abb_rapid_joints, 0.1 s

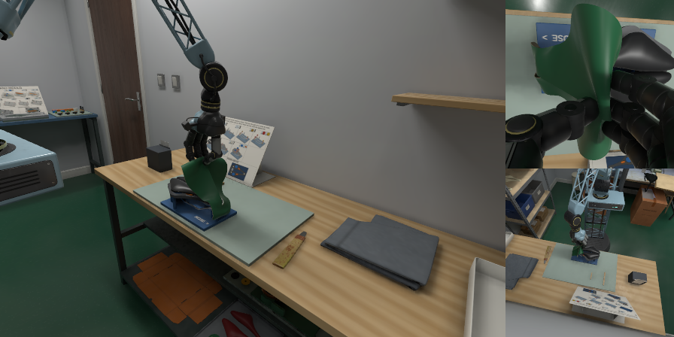R joints 4 30 -19 120 29 38 -128, 582 -147 216, 1 14 -99, 13 98 14, 0, tips 0 -2 169, 30 27 178, 0 21 176, -30 26 178. Torso joints 583. Base. Camera -36 -726 514, 79 50 -36, 55 -84 4
MoveAbsJ [3.7,29.8,-19.4,120.3,29.2,37.7,-127.8], vmax, fine, tool0;
g_MoveTo 0.0;
Set_thumb [0.0,-2.0,169.1];
Set_index [30.3,27.1,178.1];
Set_middle [0.0,21.2,176.0];
Set_ring [-30.3,26.4,178.2];
Set_torso [583.4];
Set_base [0.0,0.0,0.0];

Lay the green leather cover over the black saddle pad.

MoveAbsJ [8.9,31.2,-13.8,120.7,35.4,38.2,-133.5], vmax, fine, tool0;
Set_thumb [0.0,7.1,163.9];
Set_index [30.3,26.7,178.4];
Set_middle [0.0,5.5,169.9];
Set_ring [-30.3,26.3,178.2];
